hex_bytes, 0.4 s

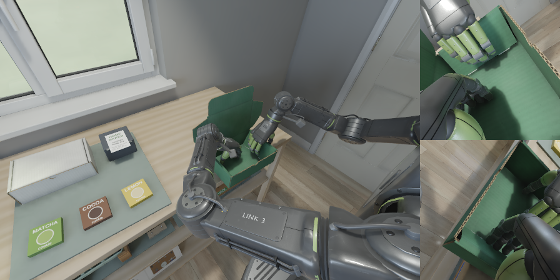R 248 604 606, 18 97 17, -81 24 -54, 55, tips 15 11 124, 21 82 125, 4 81 125, -12 81 122, -27 83 109. L 99 629 548, 2 100 -2, -77 1 -64, 77, tips 15 -1 125, 21 -91 126, 4 -95 124, -13 -95 121, -27 -94 107. Base. Camera 1425, 1 68 73, 100 -2 0

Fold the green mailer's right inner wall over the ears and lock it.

8017E18796898007E59168008ED8058008008008008008007FF7B37FC7FB74B8017FE7FC8018008008002FD80180E8058017F08038017F3802800800800800800800800800800
